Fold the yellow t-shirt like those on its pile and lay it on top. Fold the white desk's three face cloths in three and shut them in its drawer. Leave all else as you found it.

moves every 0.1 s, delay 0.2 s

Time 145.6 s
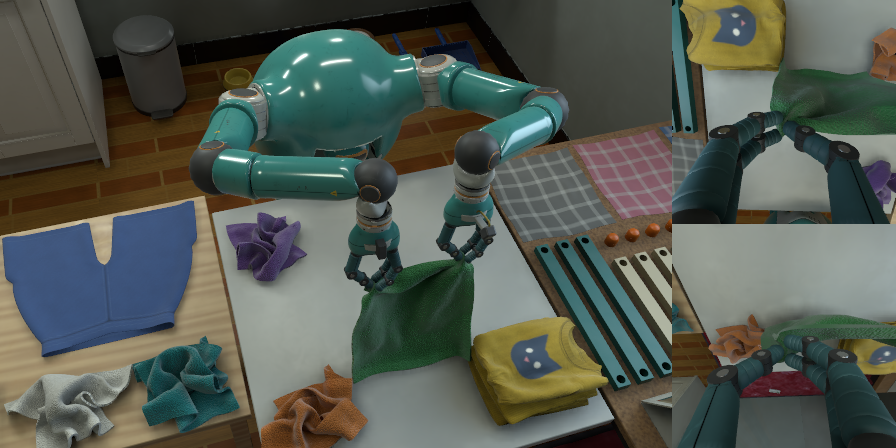C552 R524744416505598483596500528000t500491643i512508645m488508645e452708448 L567742430505598483404500473000t500508643i512491645m488491645e609712492

R497479526504500501500 L501482524504500500500
R497481528505500501500 L500483525505499501500
R496482529505500502500 L499483526505500502500
R496483530506500502500 L498483529506500501500
R497483532506500501500e498490507 L497484532506500501500
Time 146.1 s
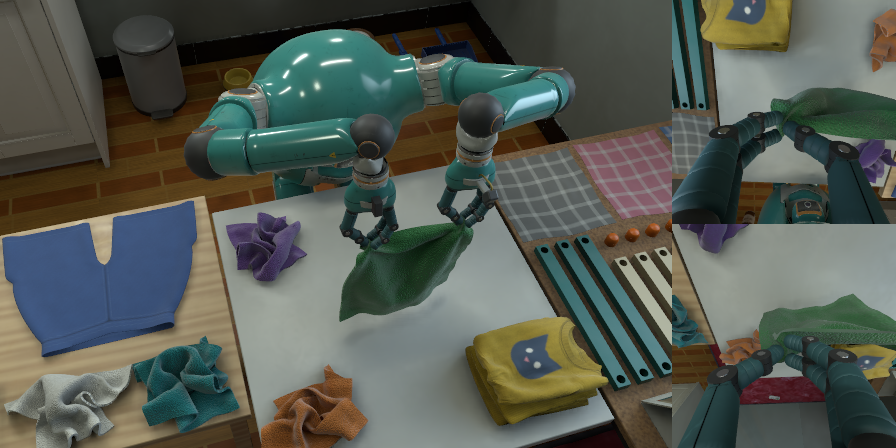C552 R521733431503599489596500527000t500491643i512508645m488508645e451702451 L567732444503599489404500473000t500508643i512491645m488491645e612705499

R496485533505500501500e498488508 L497485533505500501500
R496488531504500501500 L498487530505500501500
R497490527504500501500 L497489527505500501500
R498493520504500501500 L498493520504500501500
R499496514m500492497 L499496514
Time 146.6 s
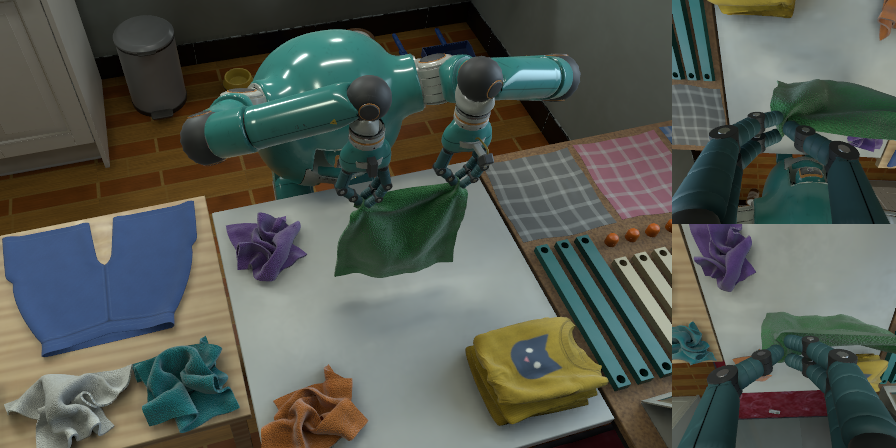C552 R519726447501600497596500527000t500491643i512508645m488508645e450698454 L565725459501600497404500473000t500508643i512491645m488491645e614702503

R499498507501500501500 L499498507
L499499502501500500500
R500500500501499500500
hold
R500500500500500500500
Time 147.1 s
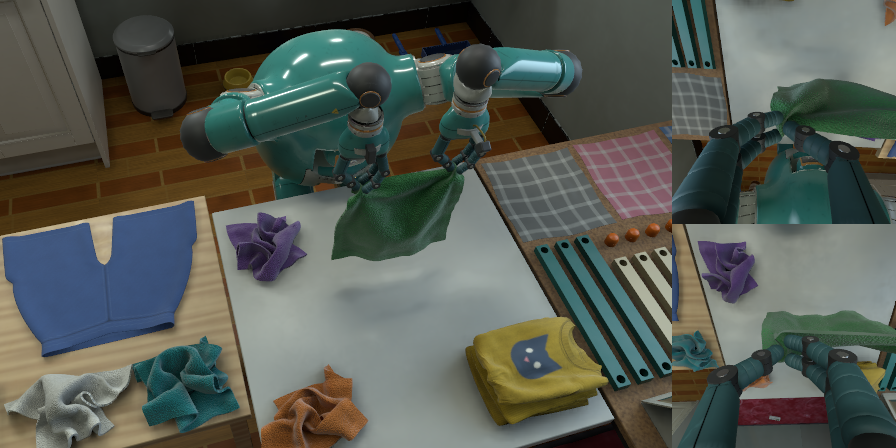C552 R518724452500600500596500527000t500491643i512508645m488508645e450697455 L564723465500600500404500473000t500508643i512491645m488491645e615700505

R500500500
hold
hold
hold
hold
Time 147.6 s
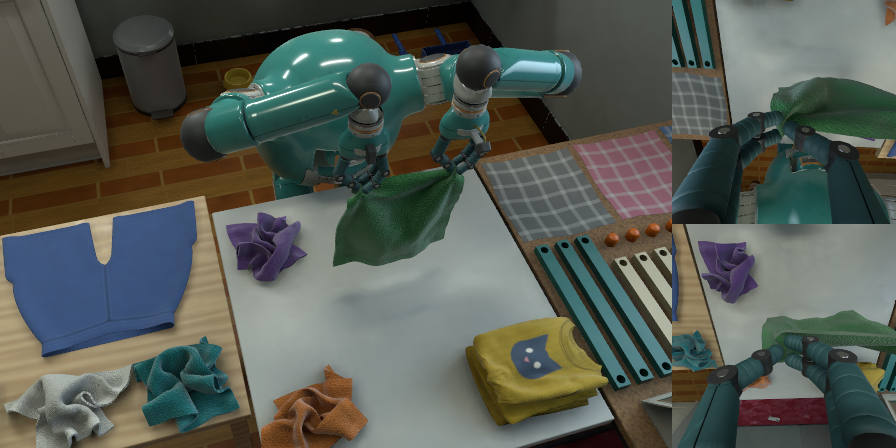C552 R518724452500600500596500528000t500491643i512508645m488508645e450697455 L564723465500600501404500473000t500508643i512491645m488491645e614700505

hold
hold
hold
hold
hold
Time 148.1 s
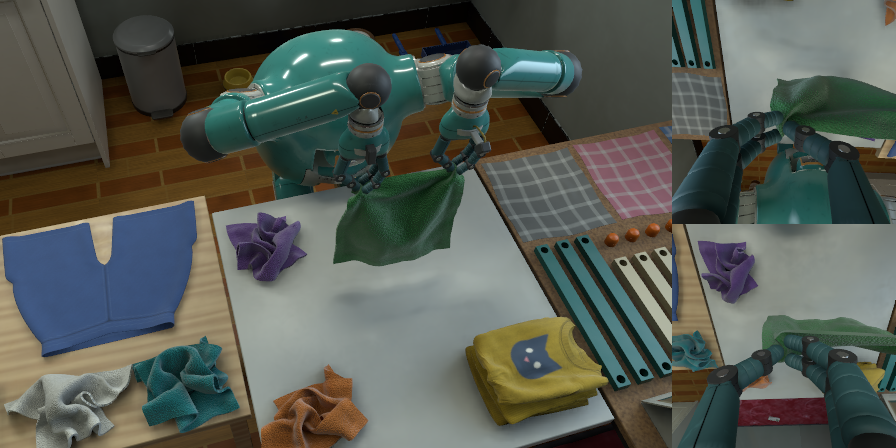C552 R518724452500600500596500528000t500491643i512508645m488508645e450697455 L564723465500600501404500473000t500508643i512491645m488491645e614701505

hold
hold
hold
hold
hold
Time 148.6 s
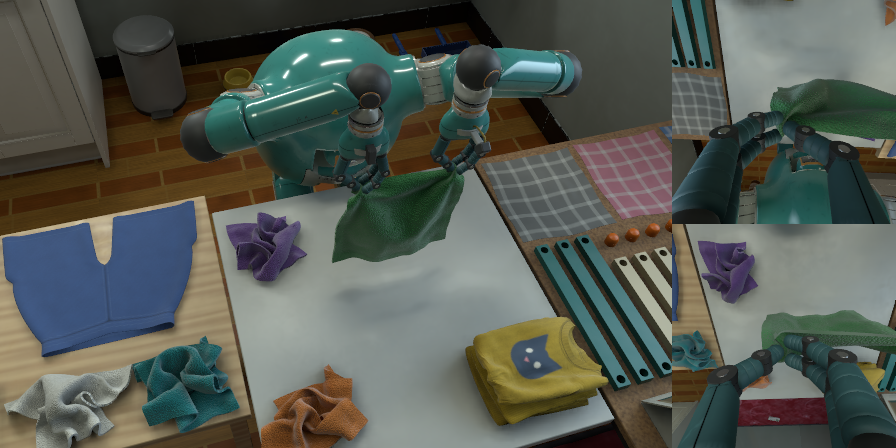C552 R518724452500600500596500528000t500491643i512508645m488508645e450697455 L564723465500600500404500473000t500508643i512491645m488491645e614700505

hold
hold
hold
hold
hold
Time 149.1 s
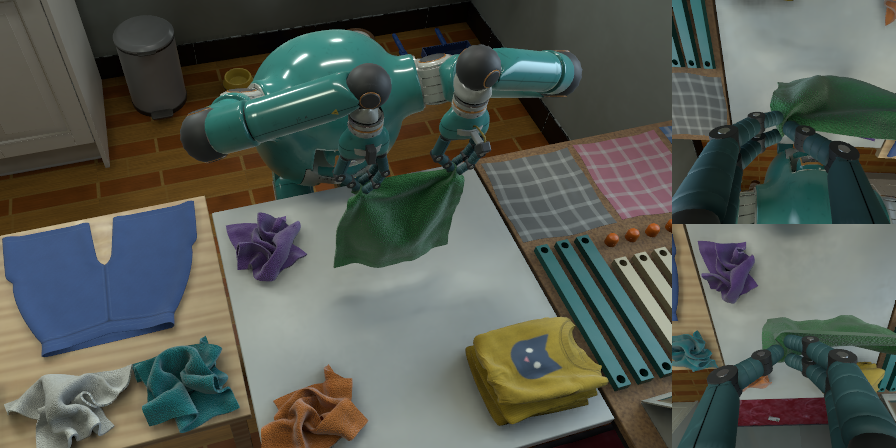C552 R518724452500600500596500528000t500491643i512508645m488508645e450697455 L564723465500600500404500473000t500508643i512491645m488491645e614700505

hold
hold
hold
hold
hold
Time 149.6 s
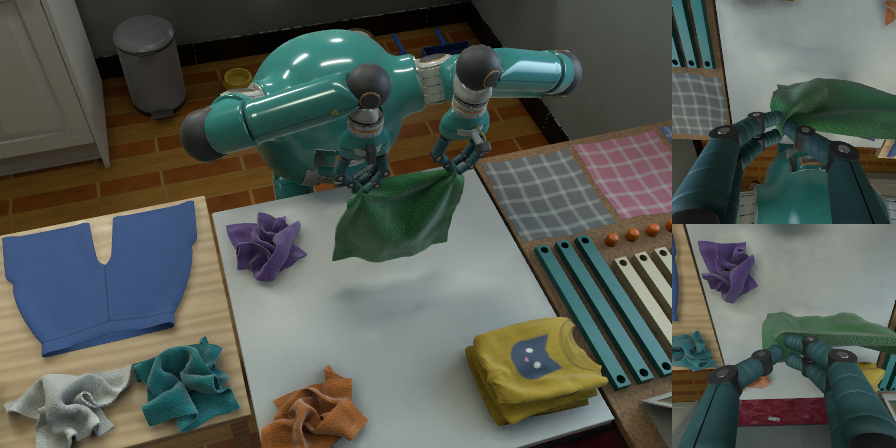C552 R518724452500600500596500528000t500491643i512508645m488508645e450697455 L564723465500600500404500473000t500508643i512491645m488491645e614700505

hold
hold
hold
hold
hold
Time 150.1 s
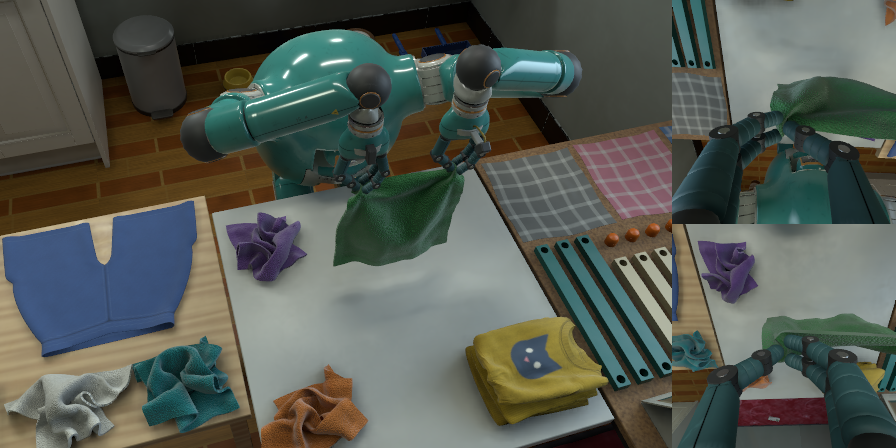C552 R518724452500600500596500528000t500491643i512508645m488508645e450697455 L564723465500600500404500473000t500508643i512491645m488491645e614700505

hold
hold
R500500504 L500500504
R499500508500500499500 L500500509499500501500
R498501513500500498500 L499500514499500502500
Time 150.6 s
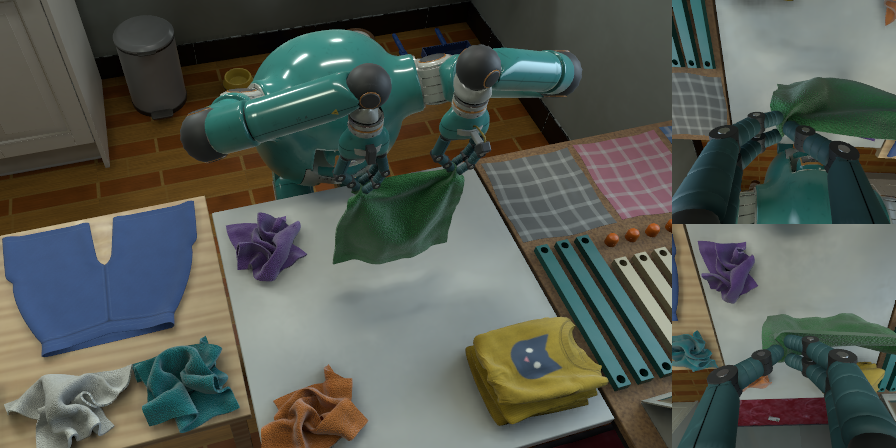C552 R518724452500600500596500528000t500491643i512508645m488508645e450697455 L564723465500600501404500473000t500508643i512491645m488491645e615701505

R498502518501500498500 L499501519500500502500t500489495e510498512
R497503521501500498500 L498503522500500502500
R496504523501500497500e488497504 L498504524499500503500
R496506524501500497500 L497506524499500503500
R496507523501501498500 L497507524500500503500
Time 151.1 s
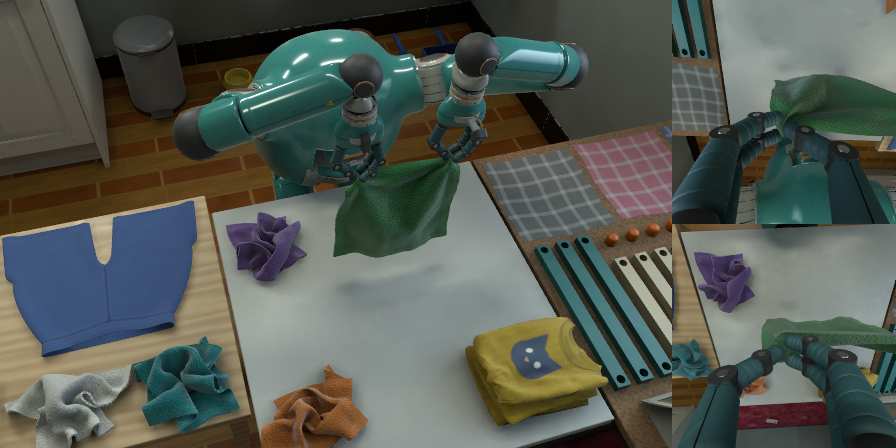C552 R517725461503600501596496528000t500491643i512508645m488508645e446696456 L563724474497600499404497473000t500507643i512491645m488491645e619700510

R496507522501501498500 L497508523500500503500i500509497
R496507521501500497500 L498508522500500503500
R495509522501500497500 L497508522500500503500m500510496
R495510522501500498500 L496509522499500503500i500509496
R495511522501500498500t500511495e495507497 L495511522
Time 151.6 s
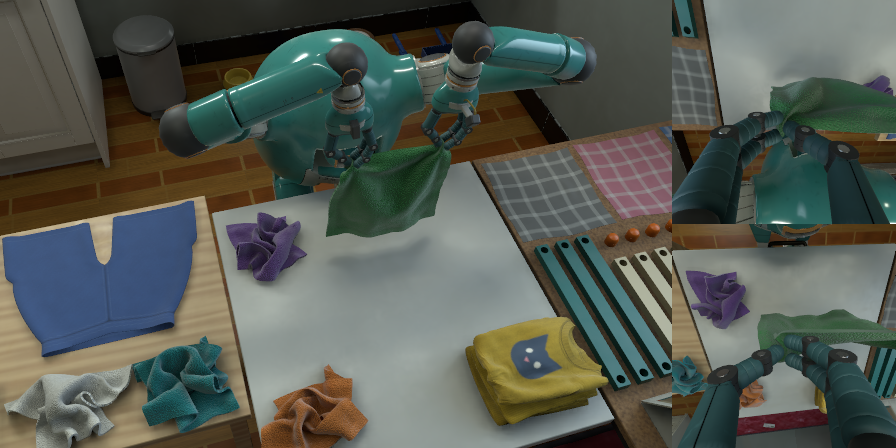C552 R514730475509600502596490527000t500491643i512508645m488508645e439696457 L560729488491600497404490473000t500508643i512491645m488491645e626702518

R494513523501500498500m500491496 L495513523500500502500e507501513
R494515520 L495515521
R495516516500500499500i500490496e497507495 L496516517500500502500
R498518508e500513490 L498517508
R501519498501500499500e500515490 L500519498
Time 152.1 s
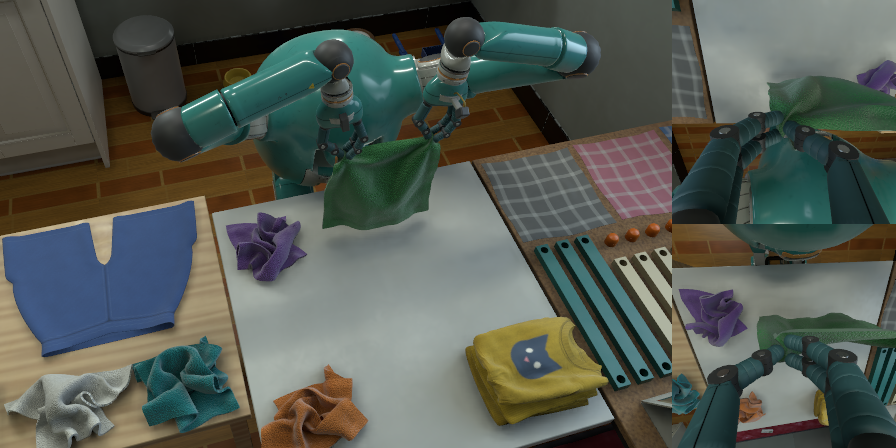C552 R511736485512599503595488527000t500491643i512508645m488508645e437698457 L557735499488599496405487473000t500508644i512491645m488491645e630703523

R503519490e498514492 L503520490
R503519485 L504519485
R504518483 L504517483
R505516482500500501500 L504516482500500499500
R505515481499500502500 L505515481
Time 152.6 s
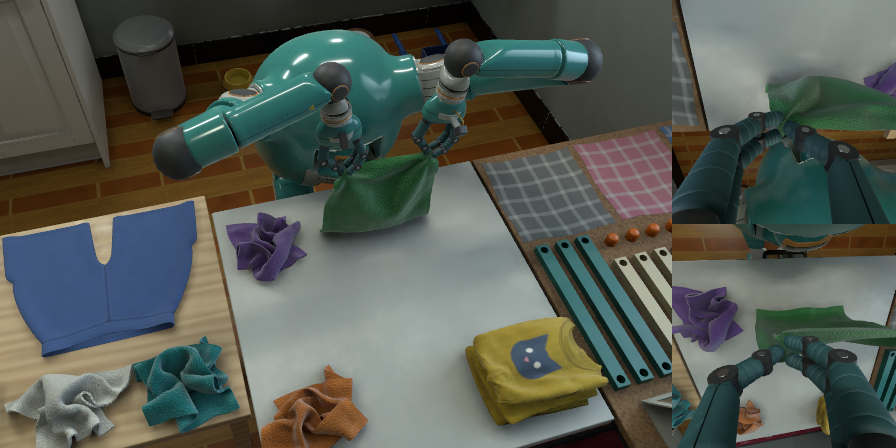C552 R512748481513599504595486527000t500491643i512508645m488508645e437707451 L558747494487599496405486473000t500508644i512491645m488492645e632708523

R505515481 L505515481500500498500
R505514481499500501500 L505514480
R505514480500500502500 L504514480500500498500
R505514480500500502500 L504514480e498505492
R505514481499500501500 L505514481500500499500e498504493
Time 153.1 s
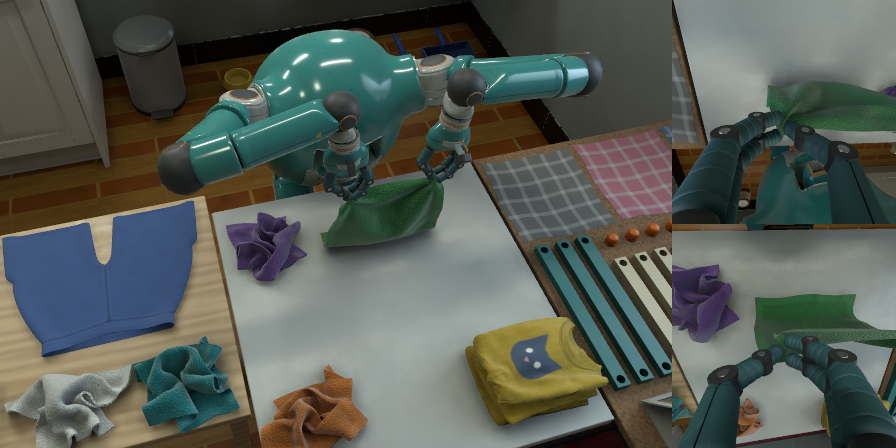C552 R515755471511599503596489527000t500491643i512508645m488508645e438711449 L561754485489599497404489473000t500508644i512491645m488491645e632712519

R505514481499500501500 L505514481500500499500e498506492
R505515481499500501500 L504515481500500498500e497505491
R505516482499500501500 L504516482
R505516482500500501500 L504516482500500499500
R505516482500500502500 L504516482500500499500
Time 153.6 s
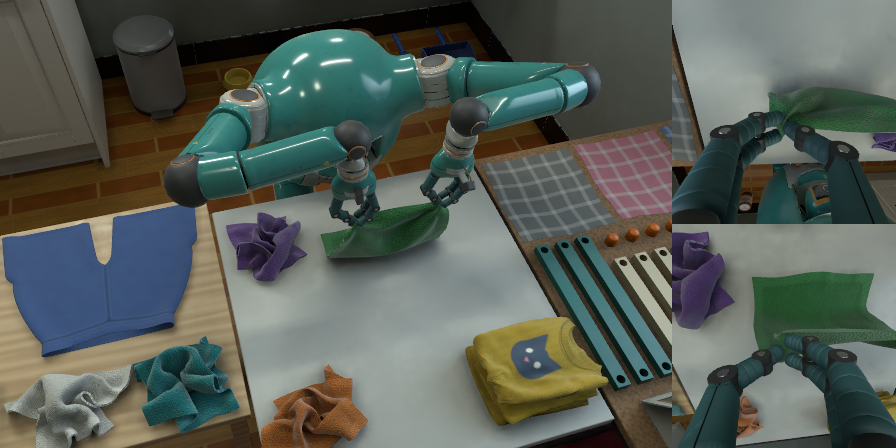C552 R518763461508600502596492527000t500491643i512508645m488508645e440716446 L564762474492600498404492473000t500508644i512491645m488491645e631715514

R504516482t500512495e504504498 L504516482500500498500
R504516483499500501500e504504498 L504516482
R504515483e505507497 L504516483500500499500
R504515485499500501500e504510496 L504515485500500499500
R504513487e506507497 L503513487
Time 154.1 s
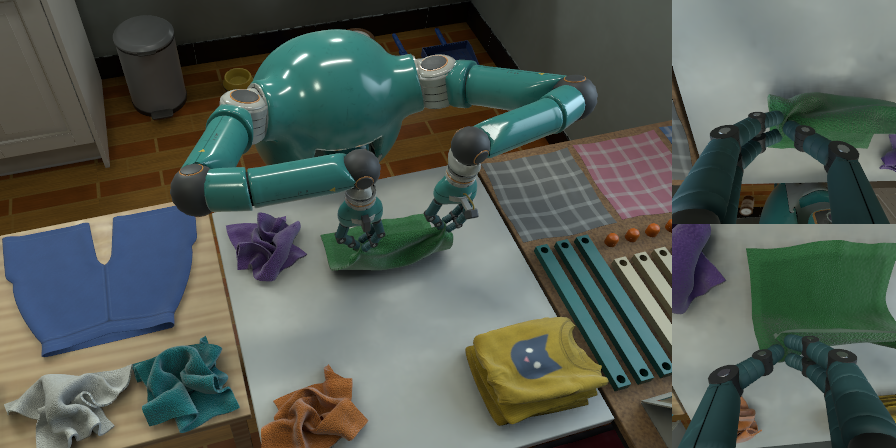C552 R521773450505600501596495527000t500492644i512508646m488508645e444721443 L567772463495600498404495473000t500508644i512491645m488491645e629720508

R503509490500500501500e505504498 L502509490500500499500
R502506493e504505498 L502506494
Re501503499 L501504497
R500501499499500500500
hold
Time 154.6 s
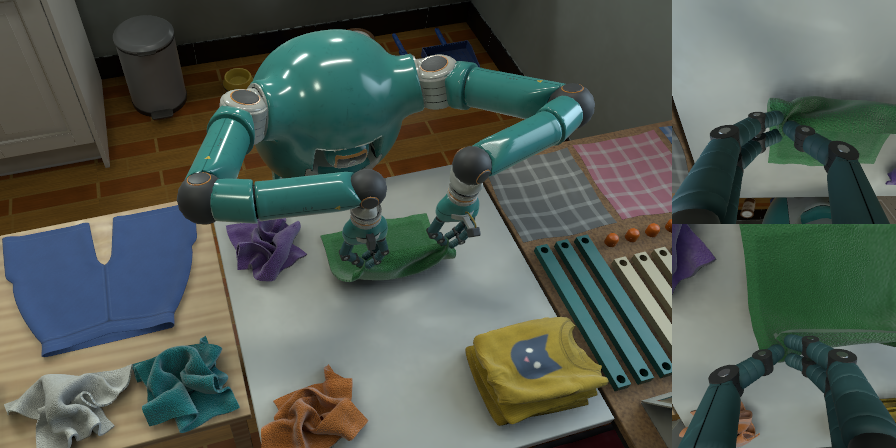C552 R522778445503600501596496527000t500492644i512508646m488508645e446724442 L569777459496600499404496473000t500508644i512491645m488491645e629723505

hold
Rt500512494
hold
R500501500 L500500500
R500503500 L500503500500500499500
R500507500500500501500 L499506500
R499510499 L499510501501500498500
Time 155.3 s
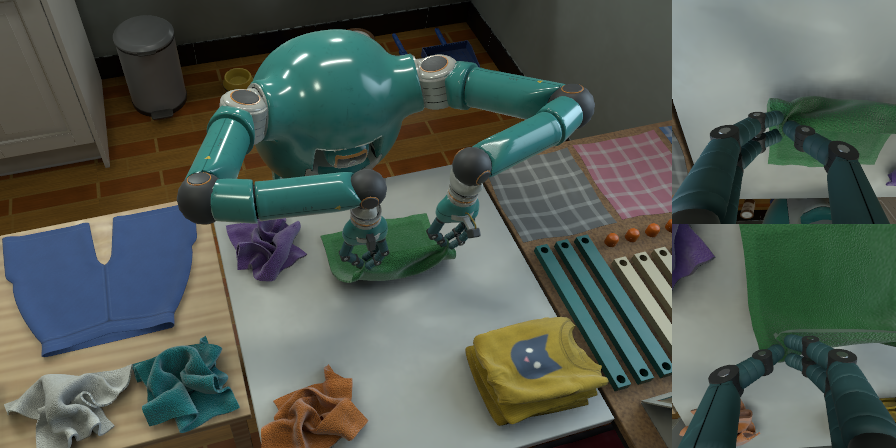C552 R522778445503600500596497527000t500492644i512508646m488508645e446725442 L568777459497600499404497473000t500508644i512491645m488491645e628723505

R499512499500500502500 L499512501
R499513500 L497513501500499498500
R499514501500500501500 L497514503500500498500
R497513503 L497513505
R497512506 L497512507
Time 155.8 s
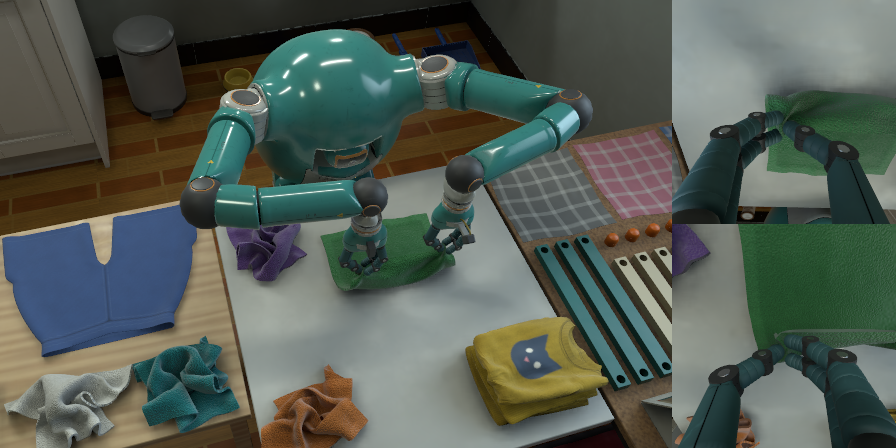C552 R522784445501600500596499527000t500492644i512508646m488508645e446727442 L567783459500600499404500472000t500508644i512491645m488491645e628724503

R497512508 L496512510
R496511509 L496512511
R496511509 L496512511
R497511509 L496511510
R497511509500500501500 L496511510
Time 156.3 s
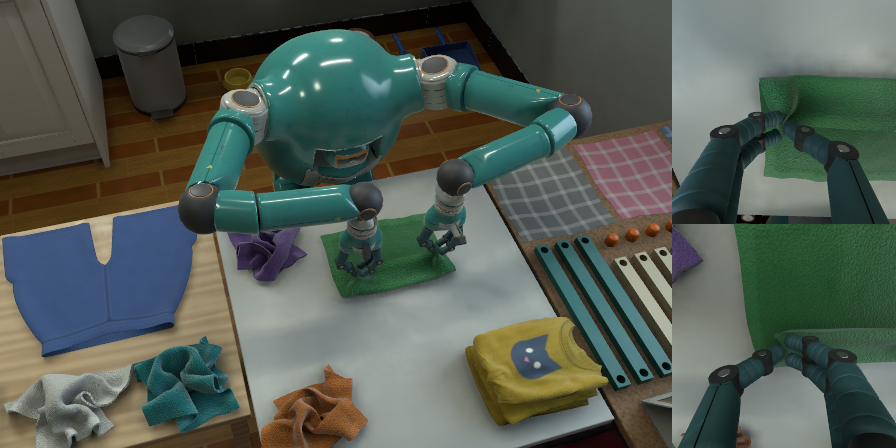C552 R520791449501600500596499527000t500492644i512508646m488508645e445731441 L565790464500600499404500473000t500508644i512491645m488491645e628728503

R497510509 L497510510
R497509508 L497509510e499499500
R497508506 L497507508
R498506504e498500500 L498505505
R499503503e499499500 L499504503
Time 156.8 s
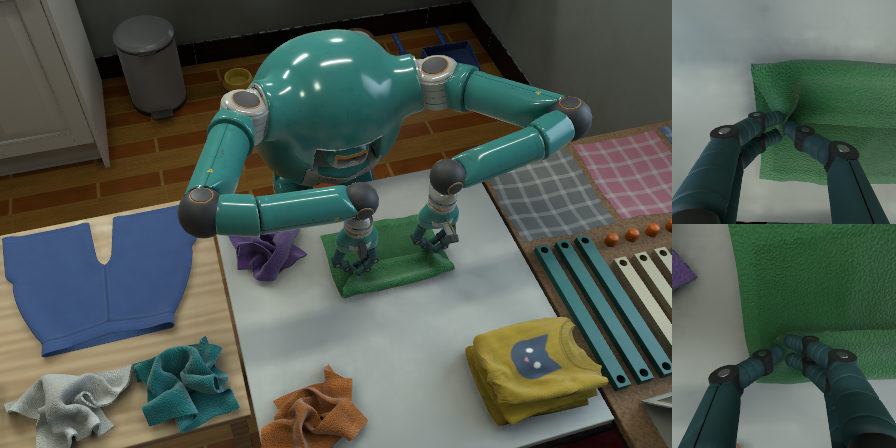C552 R518796453500600500596500527000t500492644i512508646m488508645e445733441 L563795469500600499404500473000t500508644i512491645m488491645e629729503

R500501502e499499500
hold
hold
hold
R500498501 L500499502501499500500
R499497503 L500498504
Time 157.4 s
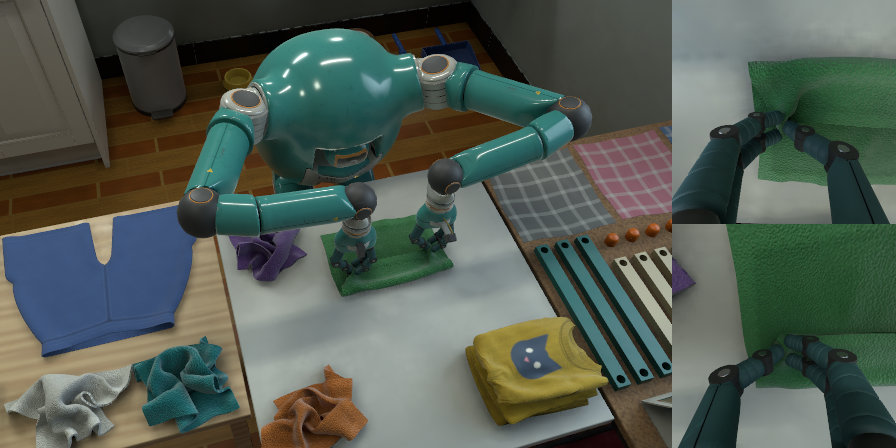C552 R518798455500600500596500527000t500492644i512508646m488508645e444733441 L563796470500600500404500473000t500508643i512491645m488492645e628728503

R499498505499499500500 L500499504
R499499505 L500500505
R499500505500500500500 L499501505
R499501504 L498501504
R499502502 L499501503
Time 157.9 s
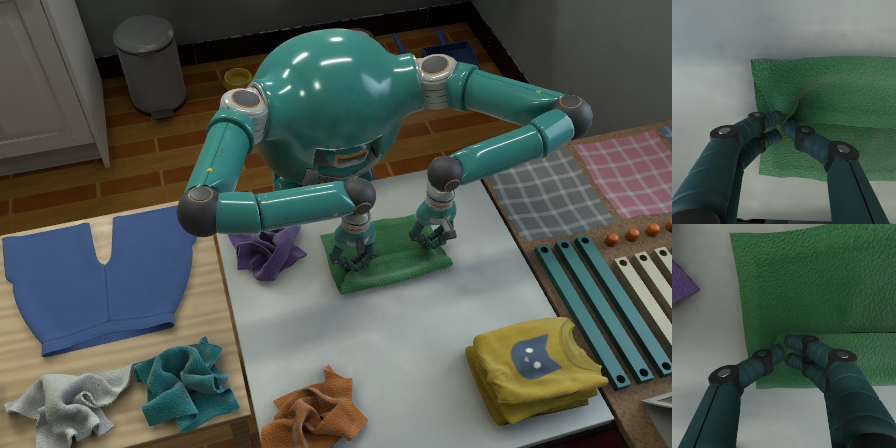C552 R517797457500600499596500528000t500492644i512508646m488508645e444732441 L563796472500600500404500472000t500508644i512491645m488492645e629728503

hold
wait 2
R499500500t500510495i500491496m500493497 L501500500t500491496i500507497m500507497
R498500500t500500499i500500499m500501500 L502500500t500500499i500499499m500499499
R497500500t500489501i500510501m500510501 L502500500t500511501i500490501m500490501
R497500499t500486502i500513501m500513502 L502500501t500515502i500487501m500487501
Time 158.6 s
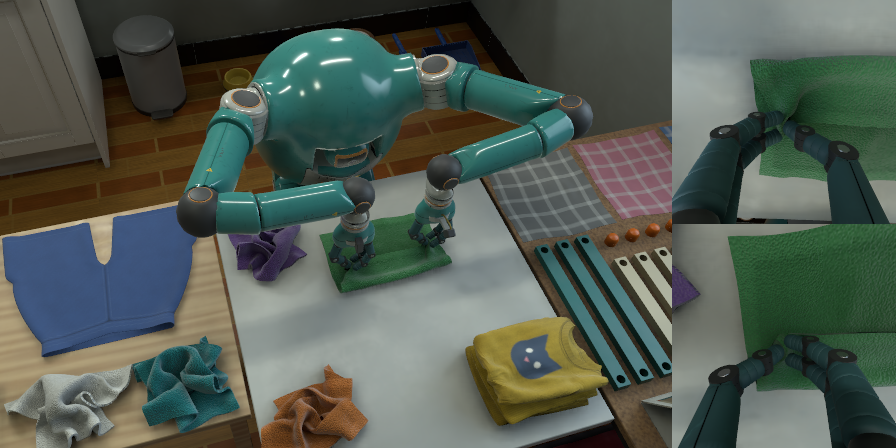C552 R517797457500600500596500528000t500492644i512508646m488508645e444732441 L562796473500600500404500472000t500508644i512491645m488491645e629728504

R498499499t500487502i500512501m500513501 L503500501t500514502m500488501
R498499500t500493501m500507501 L503500500t500507501m500494501
R498500500i500503500m500503500 L503500500
R497500499 L502499501
R497500499 L502499501
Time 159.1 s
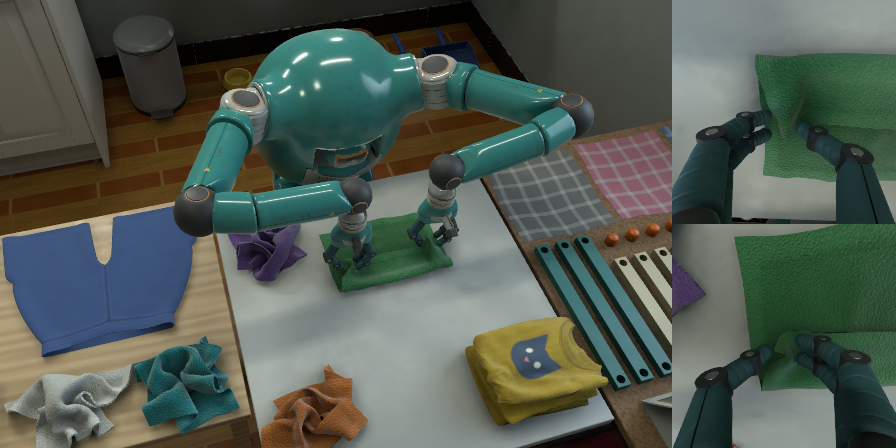C552 R515797457500600500596500528028t500477646i512522647m488522647e442732441 L564796474500600500404500472028t500523645i512478646m488478647e630728505

R498500499 L502500500
R498500499 L502500501
R498500499 L502500501
hold
L501500500
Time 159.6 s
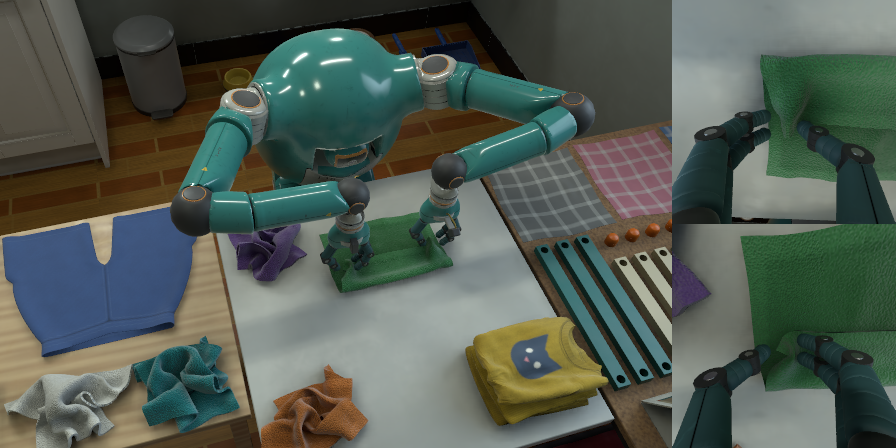C552 R514797457500600500596500528029t500476646i512522647m488522647e441732441 L565796474500600500404500472028t500523645i512478646m488478647e631728506

hold
hold
R499495502500497500500 L500495501500498500500
R498490504500494500500 L500490503500494500500
R497484506500491500500 L499485505500490500500
R497481508500487500500 L499482506500488500500
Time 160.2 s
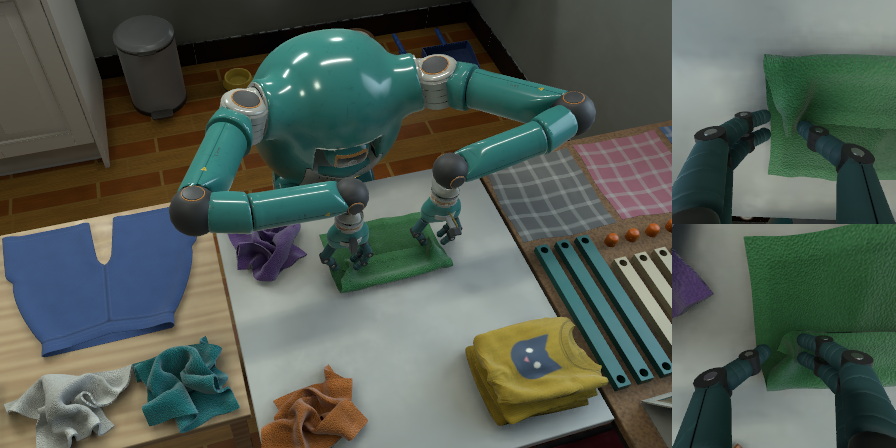C552 R514796457500600500595500531029t500476646i512522647m488522647e440731441 L565795474500600500405500470028t500523645i512478646m488478647e631727507

R496485509500484500500t500501500 L499485506500485500500
R496492509500483500500e498495502 L499492507500483500500
R496496509501482500500e499496502 L499496508500482500500
R496497509501482500500 L499498508500482500500
R496498509500482500500 L499498508500482500500
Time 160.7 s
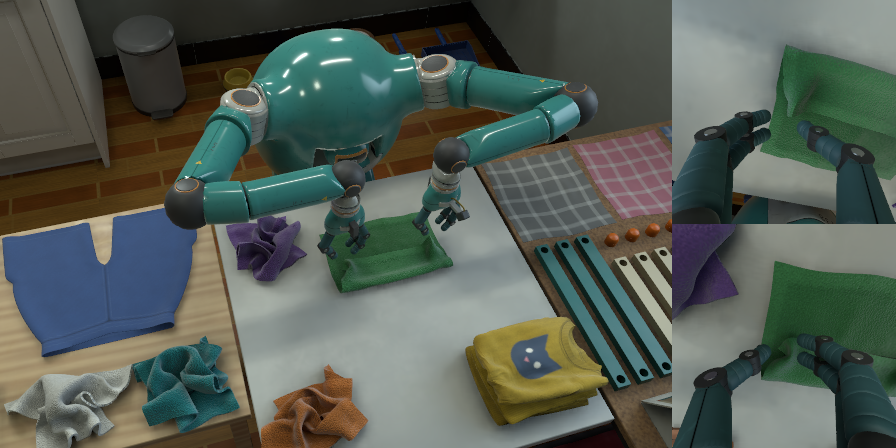C552 R512789462500600500583500555028t500477646i512522647m488522647e439728443 L565788478500600500417500445028t500523645i512478646m488478647e632724510

R496499510500482500500 L498499509500481500500e500494503
R497499509500482500500 L498499508500482500500e500493503
R496499508500482500500 L499499508501482500500
R496500508500482500500 L499500508501482500500
R497500508500482500500 L499500507500482500500
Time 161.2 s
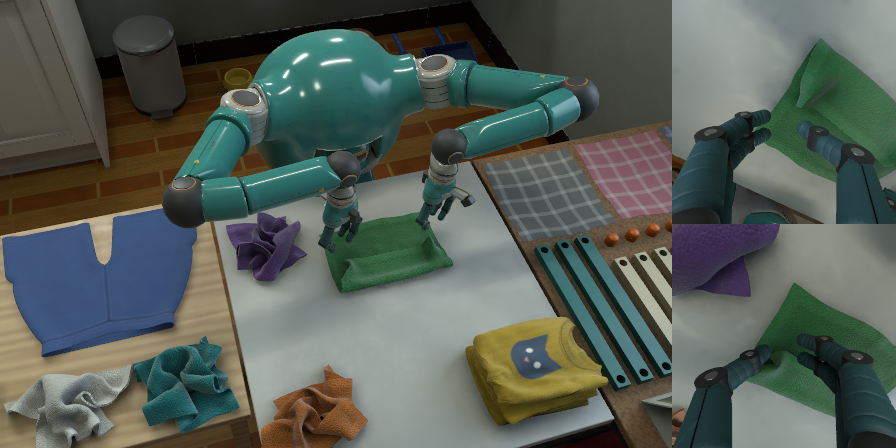C552 R509788467500600500559500581028t500477646i512522647m488522647e438728443 L564787482500600500440499420028t500523645i512478646m488478647e632721511

R497499507500482500500 L499500506500482500500
R497500507500482501500 L499500506500482500500
R498501506500482501500 L499500506500482500500
R498501505501482500500 L499501505500482500500
R498503505501481500500e499501500 L499503505501481499500
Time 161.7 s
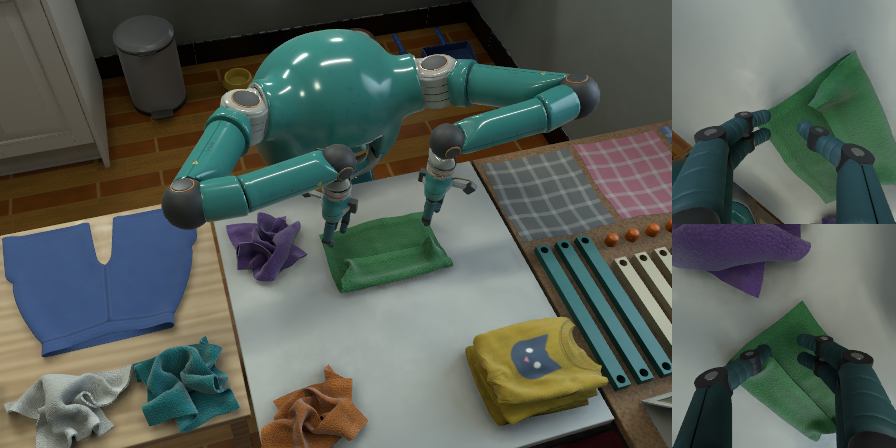C552 R507788471500600500528501596028t500477646i512522647m488522647e438729442 L563787486499600500471499404028t500523645i512478646m488478647e632720512

R498506504500482500500 L499505504501481499500e498496499
R498507504500482500500 L499507504500482500500
R499508504500482500500 L499508504499483500500
R499509503500484500500 L499509503500484500500
R499508502500486500500 L499508502500486500500
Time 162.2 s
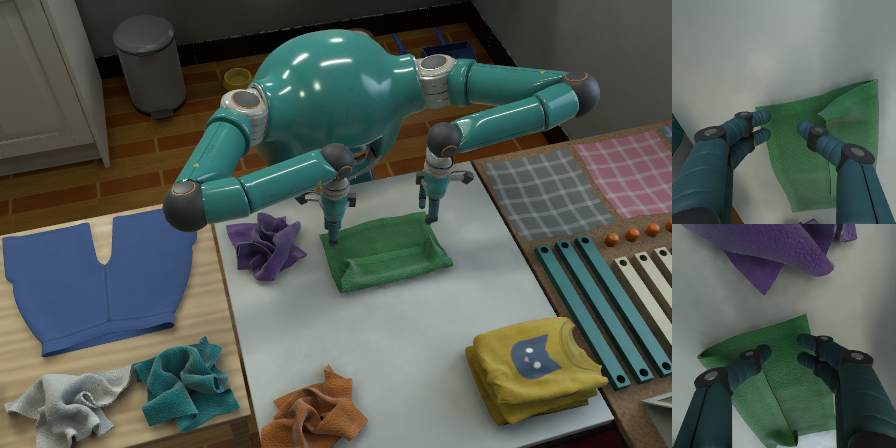C552 R506790473500600500493500600028t500477646i512522647m488522647e438731442 L562789489500600500507500400028t500523645i512478646m488478647e632720512

R499506502500489500500 L500507502500489500500
R500504501500493500500 L500505502500493500500
R500502501 L500502501500497500500
R500501500
hold
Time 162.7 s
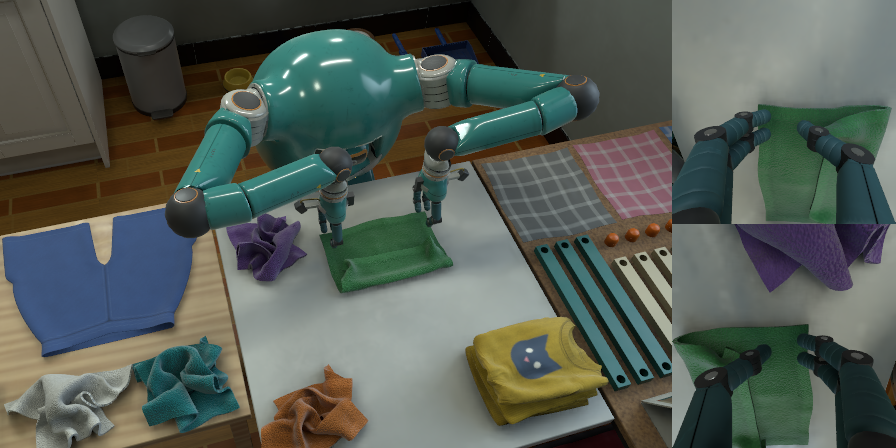C552 R506793474500600500473500596028t500477646i512522647m488522647e439734441 L562793490500600500526500404028t500523645i512478646m488478647e632721511

hold
R503498500501500500500 L497499498501500500500
R506497499 L493497496
R510496497501500500500 L489495493501500501500
R513495497502500500500 L487495491502499501500
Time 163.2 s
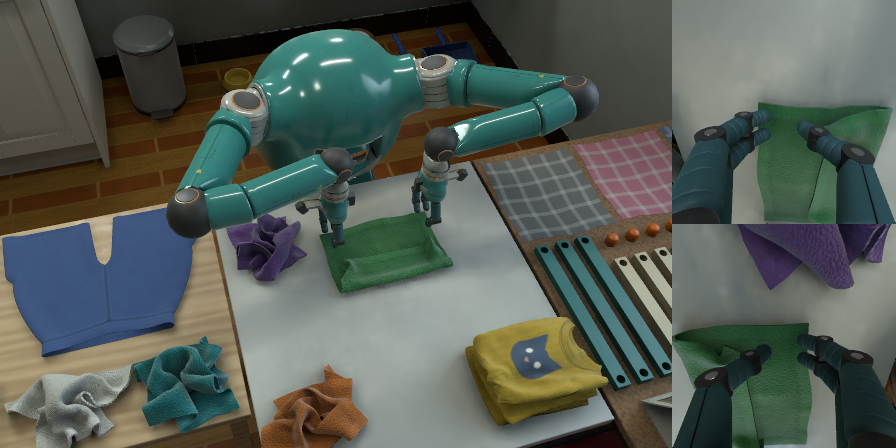C552 R507793474500600501473499596028t500477646i512522647m488522647e440734441 L561793489500600501527501404028t500523645i512478646m488478647e631721509

R515496496503500500500 L486496489503500501500
R515497494503500501500 L486497487503500501500
R515499493503500501500 L489498486503500500500
R514500493 L492499486502500500500e490498490
R514503492501500500500 L495502485501500501500
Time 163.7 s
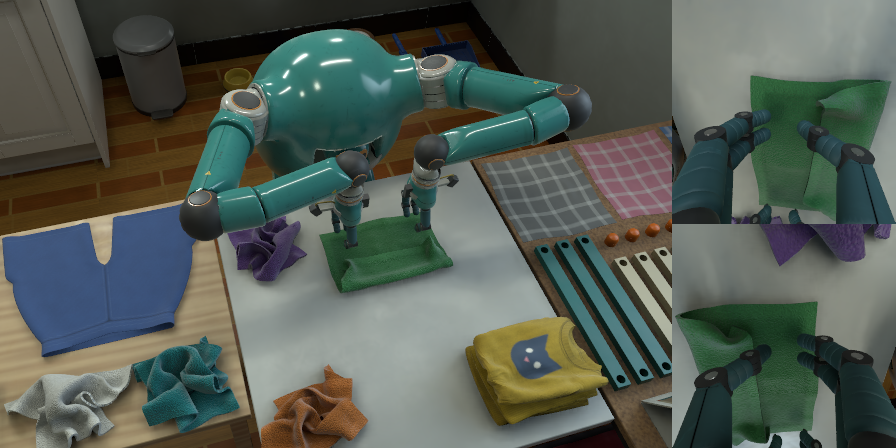C552 R515791471498600506473494596028t500477646i512522647m488522647e447734440 L554790482499600506527506404028t500523645i512478646m488478647e625721501

R513505489 L497506484
R511509487e507504499 L499510484
R508512486e504506499 L500511485500500500500
R502511489e500505500 L503509491
R497507493 L506507498
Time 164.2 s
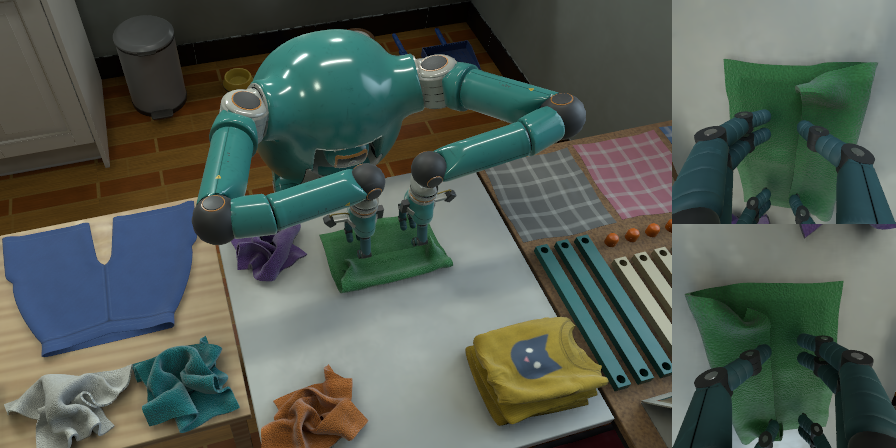C552 R521794466498600507473493596028t500477646i512522647m488522647e451736439 L552793475498600507527507404028t500523645i512478646m488478647e622722498

R494503497 L507504501
R492503499 L507503502
R495501499 L504501501
L502500501
R500500500501500500500
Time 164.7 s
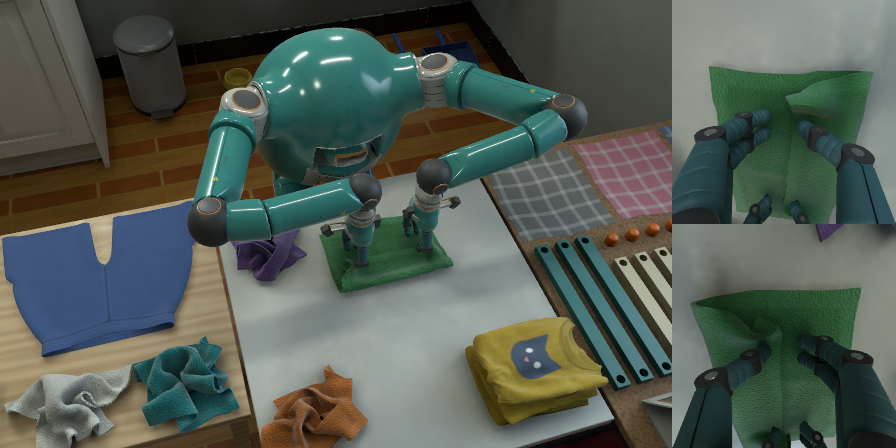C552 R519797464498600506473493596028t500477646i512522647m488522647e448738439 L556796474498600507527507404028t500523645i512478646m488478647e623724499

Rt500499500
R500500500500500500500
hold
R498500500 L501500500
R497500499 L503500501
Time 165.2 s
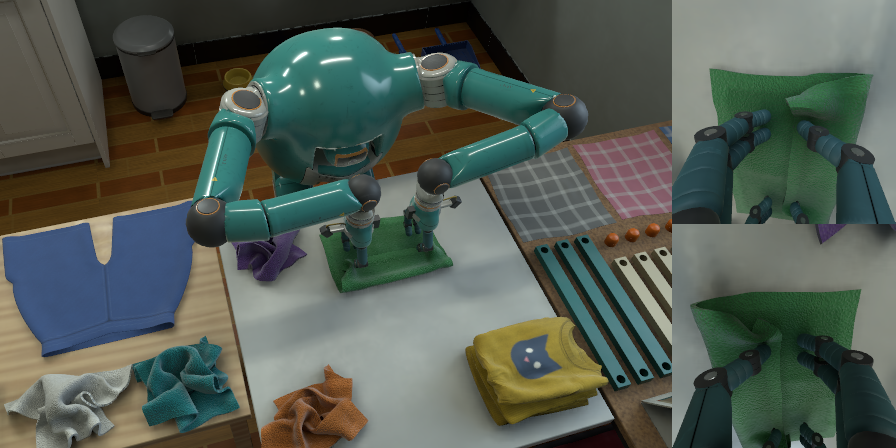C552 R519797464498600507472493596028t500477646i512522647m488522647e448738439 L556796474498600507527507404028t500523645i512478646m488478647e624724499

R495500499 L505500502
R493500499t500500499 L507500502
R491500498 L508500502
R490500497 L509500503
R490500498 L510501503
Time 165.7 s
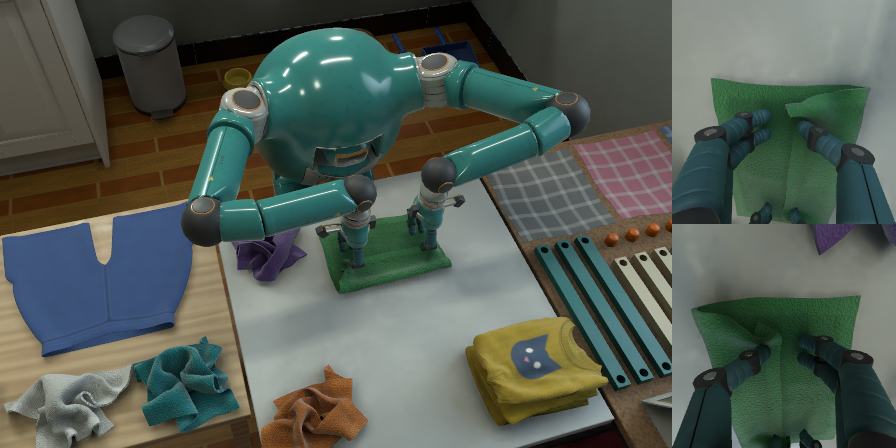C552 R517797463498600507472493596029t500477645i512522647m488522647e445738440 L558796475498600507527507404028t500523645i512478646m488478647e626724501

R490500498 L510501503
R489500497t500500501 L510500503
R489501497 L510500503
R489501498 L510500503
R490501498 L510500503
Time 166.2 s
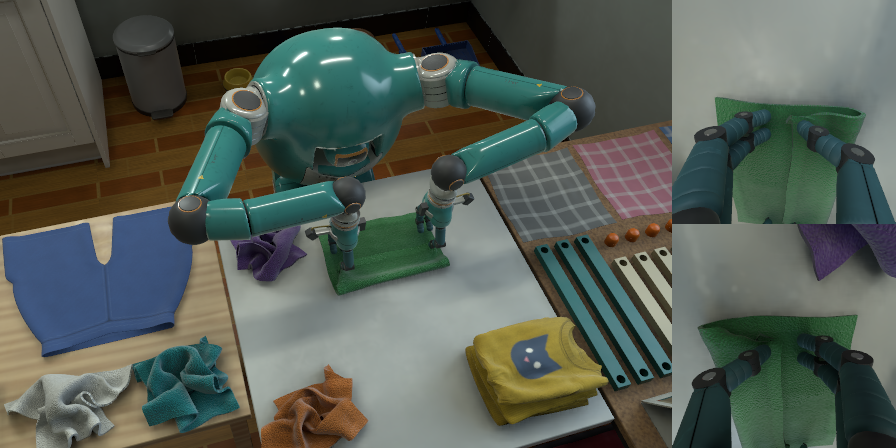C552 R511797461499600507472493596028t500477645i512522647m488522647e439738441 L564796477498600507527507404028t500523645i512478646m488478647e629724506

R491501498 L509500502
R492501498 L508500502
R493501498 L506500501
R496501499 L504500501
R498501500
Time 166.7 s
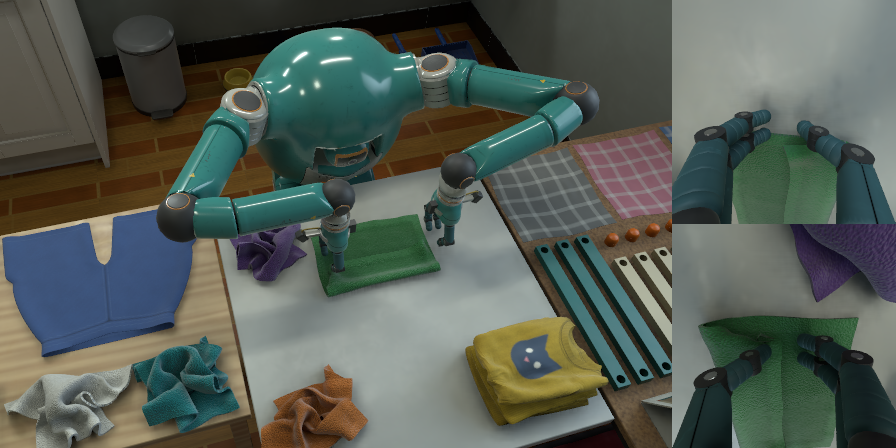C552 R506797460499600507472493596028t500477645i512522647m488522647e433738442 L569796478498600507527507404028t500523645i512478646m488478647e633725511

hold
hold
R500497501499500500500 L500497501499500499500e500502501
R499494503498500500500 L499494503498500499500
R499490506497500500500t500499500 L498490505497499499500
R500488509496501499500 L497489507496500499500
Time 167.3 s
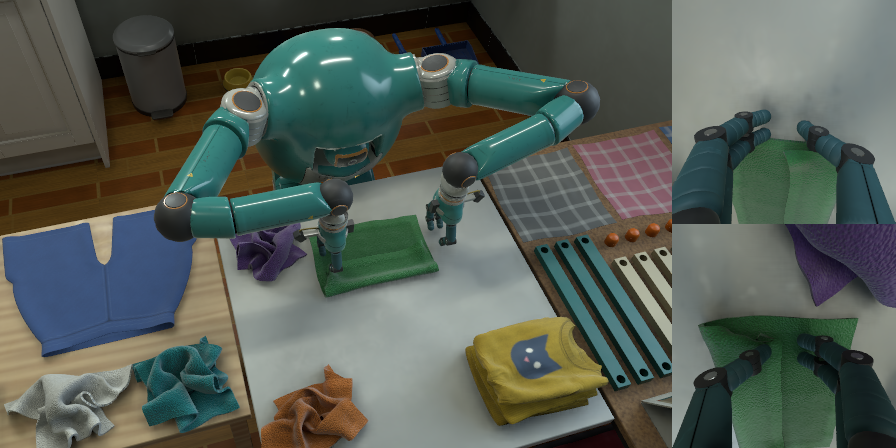C552 R505797460499600506472494596028t500477645i512522647m488522647e432738442 L569796479498600506527506404028t500523645i512478646m488478647e634725512

R501493512496500499500 L496493509496500499500
R501497513 L495497511
R502500515499500500500 L492500513
R502501517t500501500 L490502514500500500500
R502502517 L490503514
